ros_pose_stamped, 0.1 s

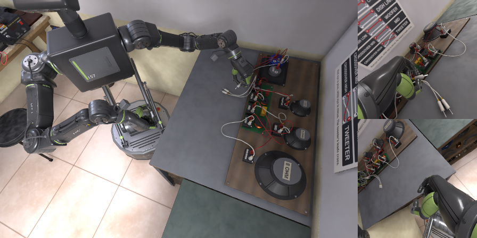R 373 160 174, -52 70 -49, 77 15 -62, 11, tips 18 28 107, 18 65 107, 7 44 74, -10 40 66, -22 39 59. L 356 594 98, 22 2 -98, -92 -33 -21, 0, tips 18 -35 107, 19 -56 108, 7 -44 64, -10 -41 58, -21 -41 52. Base. Camera 775 176 807, -46 9 -88, 36 93 -9
right_pose: {position: {x: 0.3732, y: 0.1601, z: 0.1738}, orientation: {x: -0.652, y: -0.563, z: -0.037, w: 0.506}}
right_gripper: {position: 0.0111}
right_thumb: {thumb_x: 0.0176, thumb_y: 0.0284, thumb_z: 0.1069}
right_index: {index_x: 0.0176, index_y: 0.0653, index_z: 0.1073}
right_middle: {middle_x: 0.0066, middle_y: 0.0436, middle_z: 0.0739}
right_ring: {ring_x: -0.0101, ring_y: 0.0403, ring_z: 0.0659}
right_little: {little_x: -0.0216, little_y: 0.0394, little_z: 0.0593}
left_pose: {position: {x: 0.3565, y: 0.5944, z: 0.0975}, orientation: {x: -0.811, y: 0.574, z: -0.084, w: 0.069}}
left_gripper: {position: 0.0000}
left_thumb: {thumb_x: 0.0183, thumb_y: -0.0349, thumb_z: 0.1068}
left_index: {index_x: 0.0192, index_y: -0.0558, index_z: 0.1078}
left_middle: {middle_x: 0.0068, middle_y: -0.0439, middle_z: 0.0641}
left_ring: {ring_x: -0.0097, ring_y: -0.0407, ring_z: 0.0576}
left_little: {little_x: -0.0214, little_y: -0.0407, little_z: 0.0521}
base: {forward: 0.0000, left: 0.0000, turn_left: 0.000}

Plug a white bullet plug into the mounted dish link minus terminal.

right_pose: {position: {x: 0.3733, y: 0.1602, z: 0.1735}, orientation: {x: -0.652, y: -0.563, z: -0.037, w: 0.506}}
right_thumb: {thumb_x: 0.0175, thumb_y: 0.0279, thumb_z: 0.1065}
right_index: {index_x: 0.0176, index_y: 0.0652, index_z: 0.1073}
right_middle: {middle_x: 0.0066, middle_y: 0.0436, middle_z: 0.0732}
right_ring: {ring_x: -0.0102, ring_y: 0.0404, ring_z: 0.0658}
right_little: {little_x: -0.0211, little_y: 0.0395, little_z: 0.0594}
left_pose: {position: {x: 0.3570, y: 0.6315, z: 0.1439}, orientation: {x: -0.782, y: 0.603, z: -0.006, w: 0.158}}
left_gripper: {position: 0.0002}
left_thumb: {thumb_x: 0.0184, thumb_y: -0.0392, thumb_z: 0.1050}
left_index: {index_x: 0.0197, index_y: -0.0525, index_z: 0.1062}
left_middle: {middle_x: 0.0068, middle_y: -0.0443, middle_z: 0.0642}
left_ring: {ring_x: -0.0097, ring_y: -0.0421, ring_z: 0.0569}
left_little: {little_x: -0.0211, little_y: -0.0406, little_z: 0.0522}
